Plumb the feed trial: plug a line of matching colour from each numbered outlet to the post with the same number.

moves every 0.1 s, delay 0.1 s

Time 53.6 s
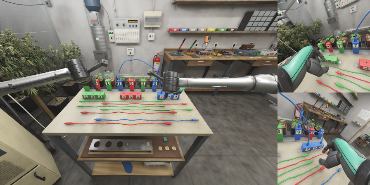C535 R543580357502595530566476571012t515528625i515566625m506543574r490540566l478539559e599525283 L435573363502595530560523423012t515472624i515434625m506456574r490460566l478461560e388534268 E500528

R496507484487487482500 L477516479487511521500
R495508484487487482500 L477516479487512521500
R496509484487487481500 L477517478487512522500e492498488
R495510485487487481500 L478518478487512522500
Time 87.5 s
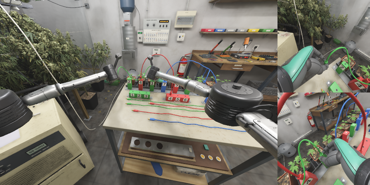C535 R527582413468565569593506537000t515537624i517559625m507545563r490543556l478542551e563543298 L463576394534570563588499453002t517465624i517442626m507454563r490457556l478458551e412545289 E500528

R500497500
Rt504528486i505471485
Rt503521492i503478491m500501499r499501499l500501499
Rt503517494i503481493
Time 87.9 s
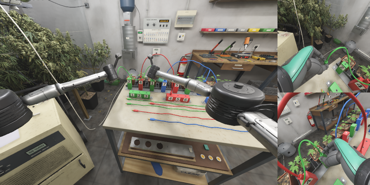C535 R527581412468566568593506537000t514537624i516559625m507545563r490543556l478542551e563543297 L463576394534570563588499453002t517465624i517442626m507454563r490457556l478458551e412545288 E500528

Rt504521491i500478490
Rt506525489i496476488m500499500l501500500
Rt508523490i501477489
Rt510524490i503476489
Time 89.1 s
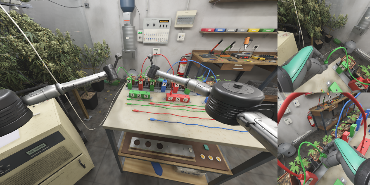C535 R527581413468565568593506537004t510534624i517562626m507545562r489544555l477542550e563543297 L463576394534570563588499453002t516465624i516441626m507454563r490457556l478458551e412545288 E500528

Rt504495500i499503499r500498504l501497506
Ri499501500m500500506r500498506l501497505
Rm499500506r500500504l501499504
Rm499500505r500500504l501500504
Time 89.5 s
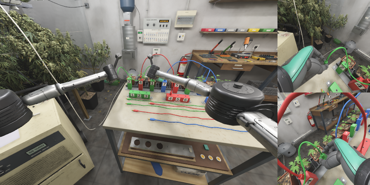C535 R527581413468566568593506537012t513528624i516566625m507544567r490541560l478540555e563543297 L463576394534570563588499453002t516465624i516441626m507454563r490457556l478458551e412545288 E500528

Rt501500501m500499504r500500502l501500502
Rm500500502r500500502l500500502
R501499498r500500502
R503493493
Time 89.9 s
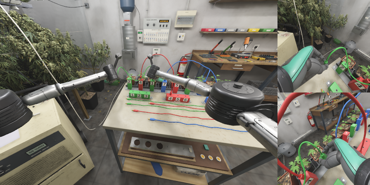C535 R527581413468565568593506537012t515528625i516566625m506543574r490541565l479539559e563543297 L463576394534570563588499453002t516465624i516441626m507454563r490457556l478458551e412545288 E500528

R507487486r500499501 L501500499
R510481479 L506500495
R511479472499499499500 L510501491
R512480465496497495500 L513502488
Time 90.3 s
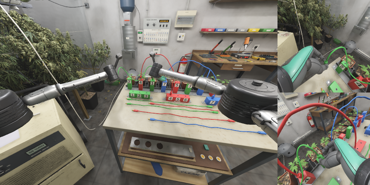C535 R530576406468565569593506537012t515528625i516566625m506544574r490540566l478539560e571540296 L465577393534570563588499453002t516465624i516441626m507454563r490457556l478458551e412545288 E500528

R512483458494494491500 L512502488
R511485453492492488500 L512502489
R512486449491491487500 L512502490t500486495
R515489449490490486500 L512503490
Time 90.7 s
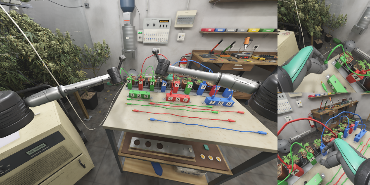C535 R535569389472574561589497545012t515528625i516566625m506544574r490540566l478539560e587534291 L469578389534570563588499453002t516465624i516441626m507454563r490457556l478458551e413546288 E500528

R518492451490490485500 L511503491
R518497462488489484500 L511503492
R516501475487488482500 L510504494
R515504484486487480500 L510505496e506499503
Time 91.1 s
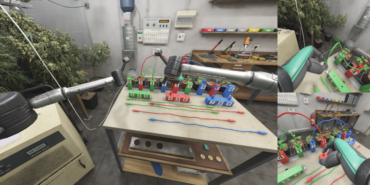C535 R542567371481587546580486558012t515528625i516566625m506544574r490540566l478539560e599529284 L474579386534570563588499453002t516464624i515441627m507454563r490457556l478458551e414547289 E500528

R516505487487487480500 L510507498
R517506487487487480500 L509507501
R518508488487487480500 L507508502
R519509489487487480500 L505507504
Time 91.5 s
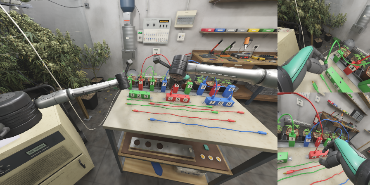C535 R550570365501596528563478575012t515528625i516566625m506544574r490540566l478539560e602526281 L478582385534570563588499453002t516464624i515441627m507454563r490457556l478458551e417547290 E500528

R519509489487487480500e504492495 L503507506
R518509489487487480500 L503507506
R518509489487487480500 L502506506
R518509489487487481500 L502505506
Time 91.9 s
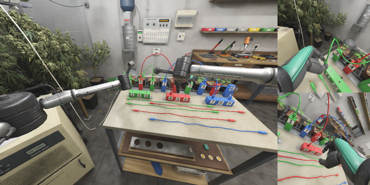C535 R558573360525596513541477589012t515528625i516566625m506544574r490540566l478539560e604523279 L479584387534570563588499453002t516464624i515441627m507454563r490457556l478458551e419548291 E500528

R519510488487487481500 L501505506
R519510488488487480500 L502505505
R518511488488488480500 L502504504
R517510489488489482500 L502504504
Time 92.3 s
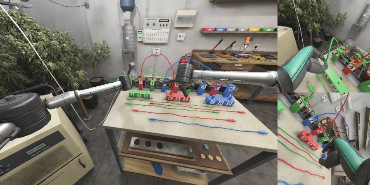C535 R566576355546589504521484597012t515528625i516566625m506544574r490540566l478539560e605522277 L480586389534570563588499453002t516464624i515441627m507454563r490457556l478458551e421549291 E500528

R515509490489489484500 L501504504
R514508491491490485500 L501503504e504498501
R512507492492492488500 L502502503t500487495i503516494
R507504495495495493500
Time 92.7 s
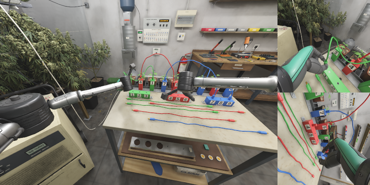C535 R574581351568574501502497600012t515528625i516566625m506544574r490540566l478539560e607522276 L481588391534570563588499453002t516464624i516441626m507454563r490457556l478458551e423550292 E500528

L500501500
R500500500500500499500
hold
hold
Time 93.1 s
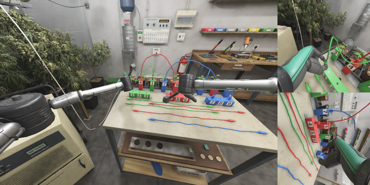C535 R575581350571571501499500600012t515528625i516566625m506544574r490540566l478539560e607522275 L481589392534570563588499453002t515465624i516442626m507454563r490457556l478458551e424550292 E500528

L509502500499500502500
L517504500498500504500
L521505501498500504500t501484495
L516505502498500503500t501486495i502514495
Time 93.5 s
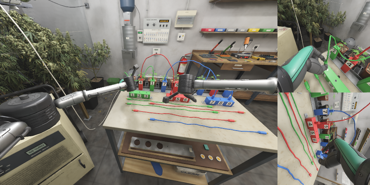C535 R575581350571571501499500600012t515528625i516566625m506544574r490540566l478539560e607522276 L485590392532572562588501453002t515465624i516442626m507454563r490457556l478458551e427550293 E500528

L509507503
R499499499 L502508503i502515495
L499505502
L499502501
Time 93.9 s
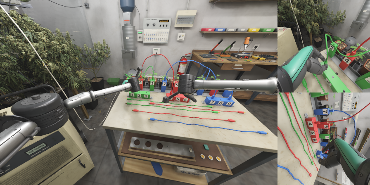C535 R575581350571571501499500600012t515528625i516566625m506544574r490540566l478539560e607522276 L488593393531574560588502453002t515465624i516442626m507454563r490457556l478458551e433551294 E500528

hold
hold
L500501500
L499503501
L499504502
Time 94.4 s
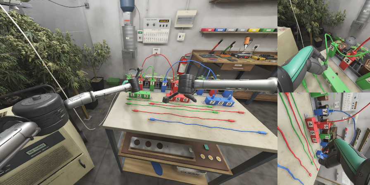C535 R575581350571571501499500600012t515528625i516566625m506544574r490540566l478539560e607522276 L488594393531573560588502453002t515465624i516442626m507454563r490457556l478458551e433552294 E500528

L499503501
L500504500
L501505500
L501505500
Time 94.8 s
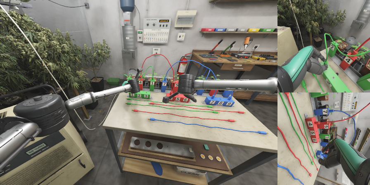C535 R575581350571571501499500600012t515528625i516566625m506544574r490540566l478539560e607522276 L488595393531573560588502453002t515465624i516442626m507454563r490457556l478458551e434552294 E500528

Lt501484494i503518493
Lt501481494i504521492
Lt501479492i504524490
Lt502472488i505529486
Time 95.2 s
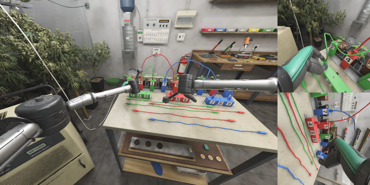C535 R575581350571571501499500600012t515528625i516566625m506544574r490540566l478539560e607522276 L488596394531573561588502453001t516464624i516442626m507454563r490457556l478458551e434553294 E500528

L501503501t504464481i505538478
L501505501t504463480i505538477
L502508501t505464481e504499500
L502510500t506464481
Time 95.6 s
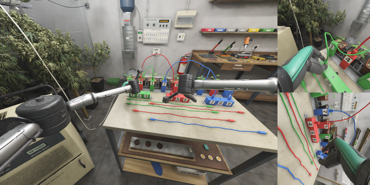C535 R575581350571571501499500600012t515528625i516566625m506544574r490540566l478539560e607522276 L488596394531573561588502453000t515464624i516442626m507454563r490457556l478458551e434553294 E500528

L502511500
L501512500
hold
L501511500
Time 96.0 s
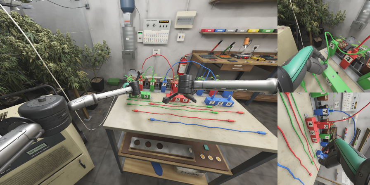C535 R575581350571571501499500600012t515528625i516566625m506544574r490540566l478539560e607522277 L489598394531573562588502453000t515463623i517442626m507454563r490457556l478458551e435553295 E500528

hold
hold
hold
L501503500
L500500500
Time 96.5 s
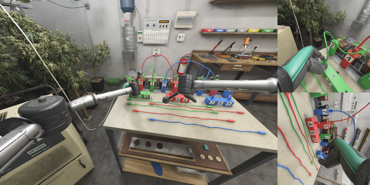C535 R575581350571571501499500600012t515528625i516566625m506544574r490540566l478539560e607522276 L488599394531573561588502453000t515463623i516442626m507454563r490457556l478458551e435554295 E500528

L500498500
L501498500
L501498500t506467483i507536480
Lt505474489i505529486m500500499l500500499
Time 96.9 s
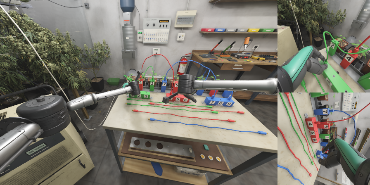C535 R575581350571571501499500600012t515528625i516566625m506544574r490540566l478539560e607522276 L488598393531574560588502453000t514463623i516442626m507454563r490457556l478458551e434553294 E500528

Lt504481493i503522491r500499499
Lt505477491i505526489r500500499
Lt505474488i501530485
Lt507470486i498533482m500500501
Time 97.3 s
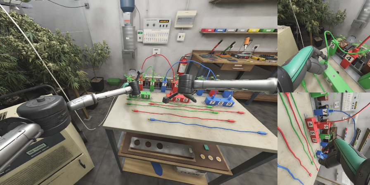C535 R575581350571571501499500600012t515528625i516566625m506544574r490540566l478539560e607522276 L488598393531574560588502453000t514463623i525443627m507454562r490456555l478458550e435553294 E500528

Lt510474489i503529486
Lt511472488i505531485r500500501l501500501
R506502502 Lt507482494i503519493
R521508508 L501500499t501497499i501503499m500500499r500500499l499500500
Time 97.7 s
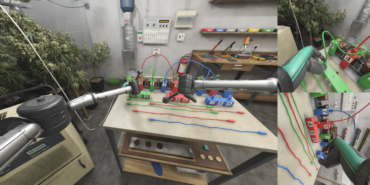C535 R575581350571571501499500600012t515528625i516566625m506544574r490540566l478539560e607522276 L488598394531573561588502453000t511463623i517442626m507455563r490457555l478458550e435553294 E500528

R534513512 L501499500t499500500i499499500r500500499l500500499
R537514513500499500500 Lt499501500i499499500
R534512512 Lt500502499i499499499
R529511510 Lt500502499i499499499
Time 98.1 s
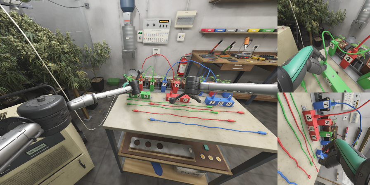C535 R586586354571571500499501600012t515528625i516566625m506544574r490540566l478539560e610525272 L489597394531574560588502453003t510465624i517439627m507455562r490457555l478458550e435553294 E500528

R525509509 L498497497t502507500i499493499m500501504r500502502l500500502
R521508508 L496490491t503507501i499493499m500502507r500502506l500501503
R516505506 L492482485t503505501i499496499m500503506r500501505l500501505
R508503502 L489476480500500501500t502502501i499500500m499501507r500501507l501502506
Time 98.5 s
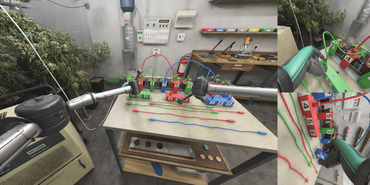C535 R597590359571571501498501600012t515528625i516566625m506544574r490540566l478539560e613527270 L488596392531574560588502453011t512471623i516434626m507456565r490459557l478458551e433552294 E500528

L487475477498501503500m499500506e475486496
R499500499500499500500 L487476476495504508500t501500500m500500502r500501505e477482496
R500499500 L486477475492507513500m500500502r500500502l500500502
L483479473490510516500m500499502r500500502
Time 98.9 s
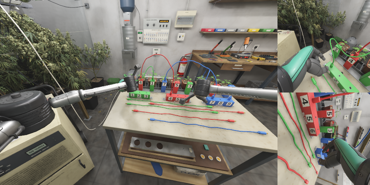C535 R599591359571571501498500600012t515528625i516566625m506544574r490540566l478539560e614528269 L483586384528576558587505451012t514473624i515433626m506457572r490460564l478460557e423547292 E500528

L482482472488511518500m500499502
L483490477487512520500l501501501
L487497483486512522500
L491502489486513522500e502485501
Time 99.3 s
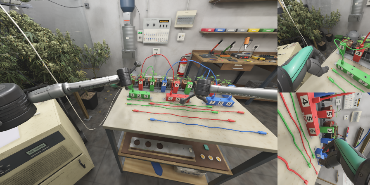C535 R599590359571571502497500600012t515528625i516566625m506544574r490540566l478539560e614528269 L477579373516589542576516437012t515472624i515433626m507457574r490460566l478460559e416540290 E500528

L493503491486513522500e505485502
L493504492487513522500
L493506492487512522500
L493507492487512521500
